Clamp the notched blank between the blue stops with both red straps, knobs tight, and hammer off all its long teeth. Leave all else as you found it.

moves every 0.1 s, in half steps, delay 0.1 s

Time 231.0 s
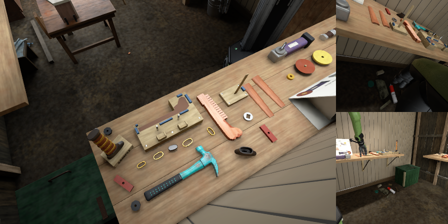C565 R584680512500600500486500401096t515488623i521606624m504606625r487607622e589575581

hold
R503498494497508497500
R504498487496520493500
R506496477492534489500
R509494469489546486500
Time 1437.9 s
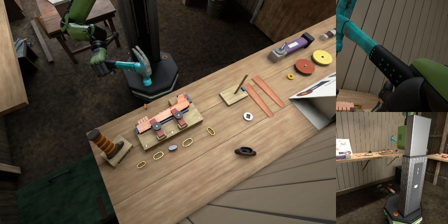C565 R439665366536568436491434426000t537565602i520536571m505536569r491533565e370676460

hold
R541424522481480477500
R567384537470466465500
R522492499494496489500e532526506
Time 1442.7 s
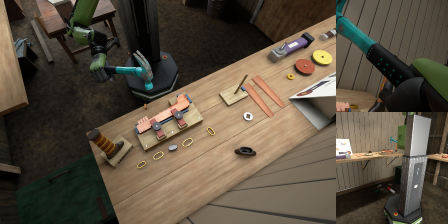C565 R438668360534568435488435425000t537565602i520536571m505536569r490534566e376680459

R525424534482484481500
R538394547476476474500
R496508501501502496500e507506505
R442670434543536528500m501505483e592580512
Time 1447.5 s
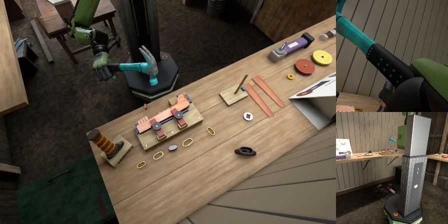C565 R441666361536566434492432427000t537565602i520536571m506537569r490534566e377681459

R520430527483484487500
R531386541472474483500m501505482
R491488496494498501500i502506483e489486498
R434648426533536530500e573560509
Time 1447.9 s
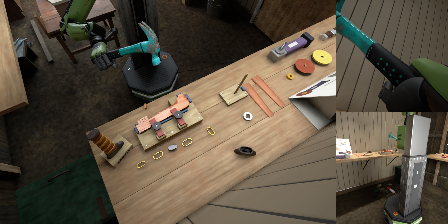C565 R445652367546556431497424436000t537565602i520536570m506537569r490534566e370675458

R423756412561548551500
R452776455572530554500r501508480
R477720497564512542500
R495540513514502507500r501508479
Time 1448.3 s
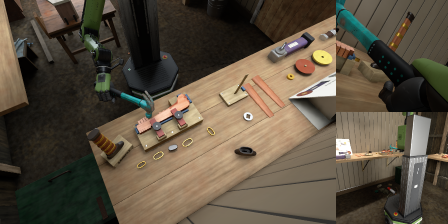C565 R431704355505589456499456410000t537565602i521537570m506537570r491534568e393691460

R506362499465494477500t495509495
R521290502449488461500t497509495
R553310540456476454500t497509495i501506483m500505482
R552386555472478465500
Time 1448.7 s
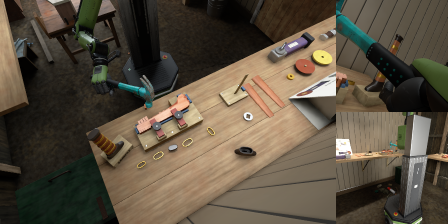C565 R435677356524574437495436423000t537565602i520536570m506537569r491534566e382685459

R531448530488486480500
hold
R499500496
hold
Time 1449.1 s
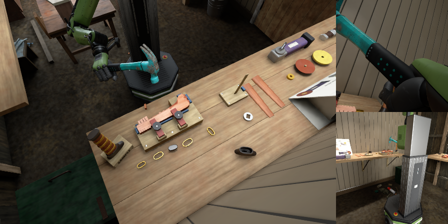C565 R441667361537565434495430429000t537565602i520536570m505537569r490534566e376680460

R514448518489494488500
R533368540475480477500m501505483
R514408520483490487500e472458481
R456572454518524517500e542528504
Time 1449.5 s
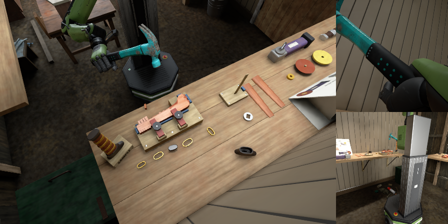C565 R445650366546555431496423436000t537565602i520536570m505537569r491534566e370673456

R419718404550546545500i501506484
R432780428569540555500
R456762474574522552500
R489594506530506516500
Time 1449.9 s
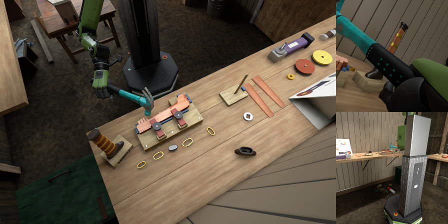C565 R431697352507587451497451413000t537565602i520537571m506537571r492534569e391689458

R505422515481496486500t497509494r500508478
R516316507455486470500m500504481r499508478
R552298532452478455500t497511493r500507480
R554374562472476463500
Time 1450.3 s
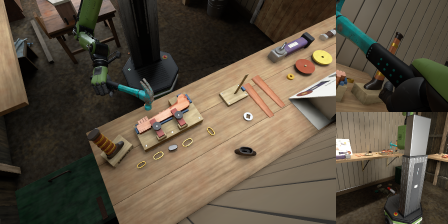C565 R436673356526572435494434425000t537565602i519536570m505537569r491534566e380682459

R537440541485484479500r499507480
R512482510496494489500
R499500496
hold
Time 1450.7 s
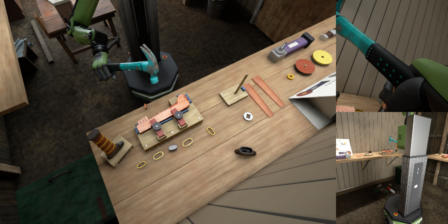C565 R441666361536565434494431428000t536565602i519536571m505537569r491534566e376680460

R508468511494496491500
R527400531478482482500i502506484r499507480
R526390529476480482500e461446481
R476522474506510507500e518508498
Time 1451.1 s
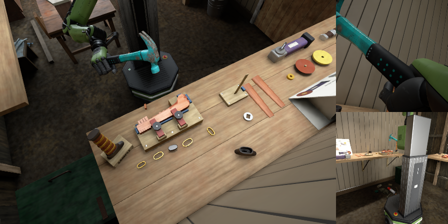C565 R444654365545557431496425435000t536565602i519536570m505537569r491534566e372677458

R427680411540544537500r498507480e594576511
R426770419566546552500
R454772463574526554500
R480666500550510533500
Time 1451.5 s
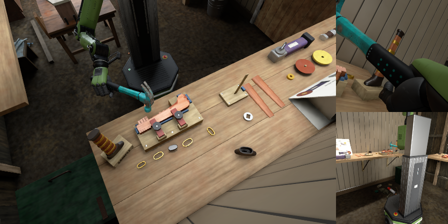C565 R431691353510584446497446416000t537565602i520536570m505537569r490534566e384686459

R499486515498498498500t497509495i502506484
R505346503463490477500t495509495m500504480r498508478
R542282514446480456500t497510494m501504482r499507480
R556342556464476456500r500507480
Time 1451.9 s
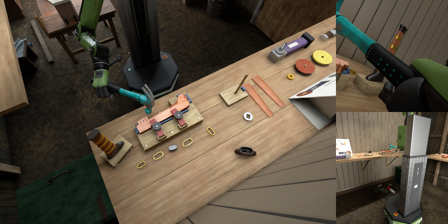C565 R435677355523574437495436424000t537565602i520536571m505537569r490534566e381683459

R547414552480480471500
R521464520493490485500
R502496498
hold
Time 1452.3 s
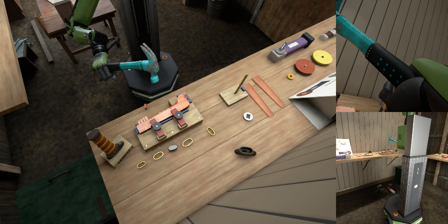C565 R441666361537565433495430429000t537565602i520536571m505537569r490534566e376680460

Ri501506484
Rr501508480
R502494502
R502492502
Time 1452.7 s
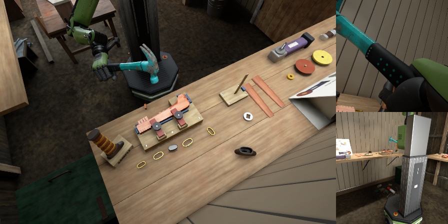C565 R441666361537565433495430429000t537565602i520536571m505537569r490534566e376680460

hold
R504490501499500494500
Rr502508480
R502494500
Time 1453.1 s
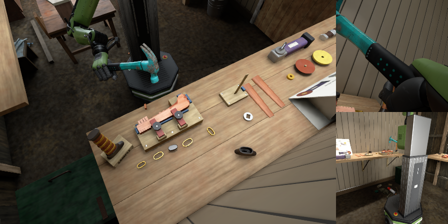C565 R442666361537565433494430429000t537565602i520536571m505537569r490534566e376680459

R502488502499500494500
R514434518485490489500t497509494
R523388530476480484500
R483492489498504502500
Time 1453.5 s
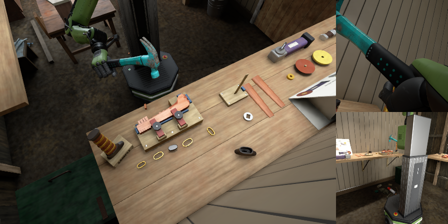C565 R444654364543558431497424435000t537565602i520536571m505537569r490534566e371674457

R429660423535538534500r503508480
R423770414564546552500
R455778458576528554500
R482700502561512538500
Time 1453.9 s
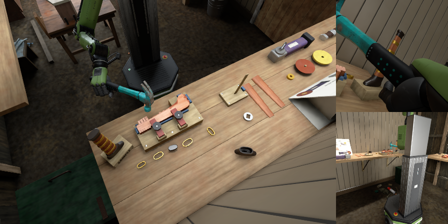C565 R431696352507586449498449414000t537565602i520537570m506537570r492534568e390689458

R495526515511502506500t497509495r501508479
R495372497468494484500i501505482r501508476
R521304502453486471500i501506483r500508480
R569294547450474447500m500506480
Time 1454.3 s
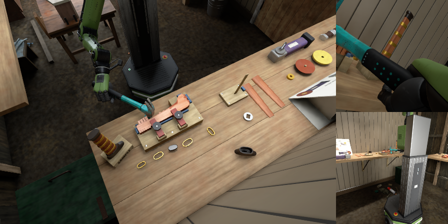C565 R432688353511581443500443418000t538560605i518530578m504531575r492531569e384686459

R568334564460474443500t496512493r500510478
R535398534477484458500t497513491r500511478
R504486489t496507495m501508481r500510479
Rm501508482r499509480
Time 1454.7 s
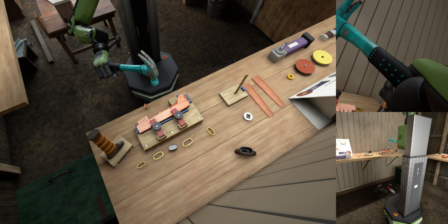C565 R441667362535566433495430429000t537568600i519533571m505533570r492532566e377681460

Rt496505497i503509484
hold
R505472503493498495500t496504498m501508483
R510426498477488499500
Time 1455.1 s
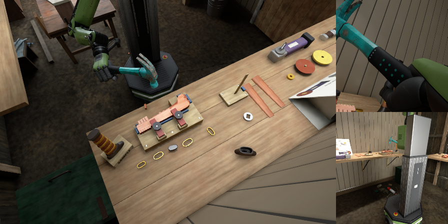C565 R442666361536565433495430429000t537568600i519533571m505533570r492532566e377681459

R517372505460476502500t496503498i503510484
R527344523452470504500i503510485r498509480
R519388521463478508500t496503499e467440478
R470548463501516522500m501509484e526520507
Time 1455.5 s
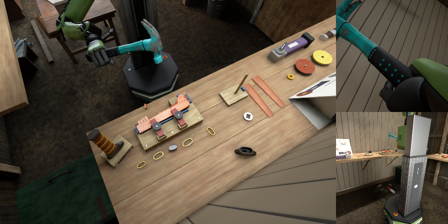C565 R445641364545548425512413452000t537567600i519534571m505534570r492532566e366668453

R425708405539552539500t496501500e599600525
R420802408566560554500e642634526
R444790448574542554500t497500501r498509480
R487604497530514518500t499499501i503510486m501508484
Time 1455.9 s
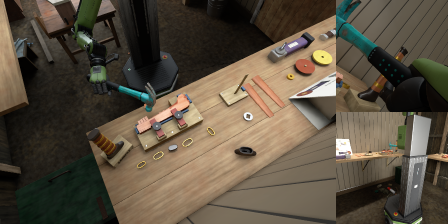C565 R430689348501579439516440422000t537566601i520534571m506534571r492532568e388687457

R515398523475490479500t497500501
R533318532456476464500
R563346560466466454500t497504498
R551438571487474468500t497503498m501508485
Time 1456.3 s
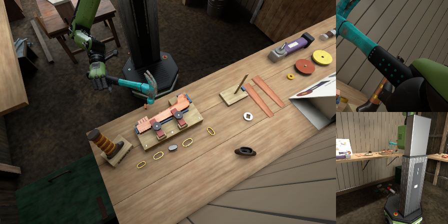C565 R436668353521566428512425435000t537563603i520535572m505534570r490532566e379681457

R531474541494486483500t496504497
Ri502509485
R499502496501500494500t496505498
Rt496505498
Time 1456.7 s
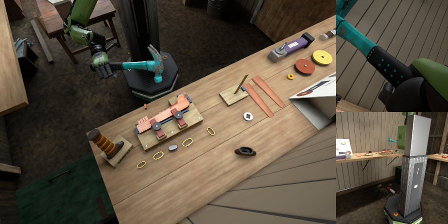C565 R442663360534561428512422439000t536564602i520535572m505534570r490532566e373678459

R503492504t496505498
R511444512493496485500r500509480
R524358528482488473500t496506497m501508486e469440468
R504404507492500481500t495506497e487456476
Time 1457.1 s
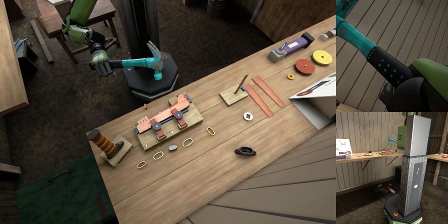C565 R444651363540555427509418444000t536564602i520535572m505534570r490532566e369673456

R452580445523534514500e562544504
R424744407556554542500r500509480
R438790427572544553500t495506496r501509480
R461748469571524547500m501508486
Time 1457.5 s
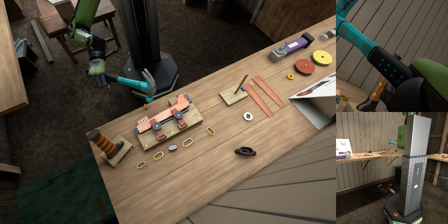C565 R431686350505580440508440420000t535564602i519535572m506534570r490532566e387686457

R495568505522506510500t496507496i502508485
R510402518474492481500
R522314518453482469500
R557326549458472456500t497509495m500506486
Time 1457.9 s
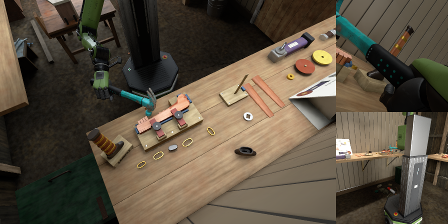C565 R433676351515573434506433426000t534563603i520538571m505537569r491534566e382683457

R558410574480474463500t497509495i502506485
R536462546491484477500
R512488510t498510494i502505484r500507480
hold
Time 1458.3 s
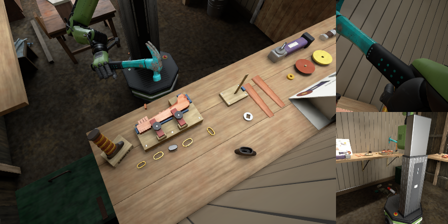C565 R442664361534564431504425433000t534563603i520538571m505537569r491534566e375679459

Rt498511493m501505486
R507470513496496489500
R523408534488484470500t498512492
R515416525494490469500i501505483m502505486e469456486
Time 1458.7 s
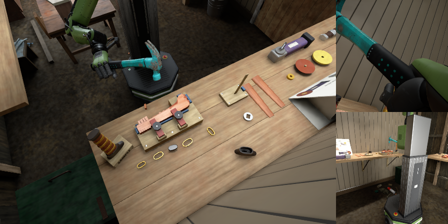C565 R444657363541559430502423436000t534563603i520538571m505537569r490534566e372676458

R465552468518522500500t499512492
R423700412548548537500t498512492
R432784426571544555500t498512491
R459780470579524555500t498513491i502505483
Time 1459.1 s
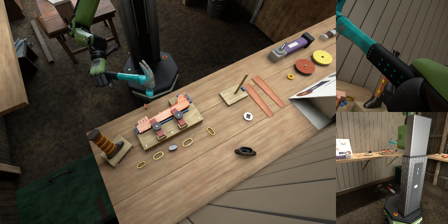C565 R432688353513581443498442418000t535564602i520538571m506537569r491534566e386687459

R491620504537506521500
R504424511481496486500t498512492r499507479
R517288505447486462500i501504482
R550292535449476451500m500505485r500507480
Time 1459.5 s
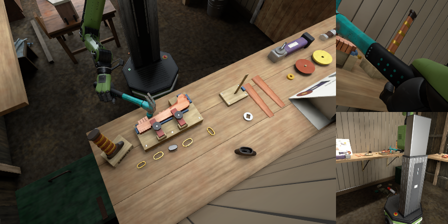C565 R433683353517578439497439421000t536565602i520538571m506537569r491535567e384685459

R555372558470474461500
R536438535487484476500
R512482508m501505484
R499500496i501504481
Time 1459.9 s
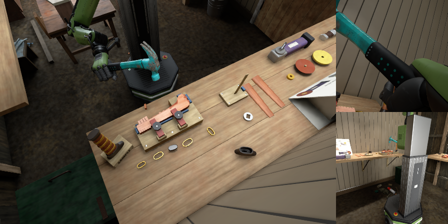C565 R442666361537565433495430429000t536565602i520538571m505537569r490535567e376681460

R500496498499500496500
R500492502499500496500
R508462511494496491500
R522386528480486482500
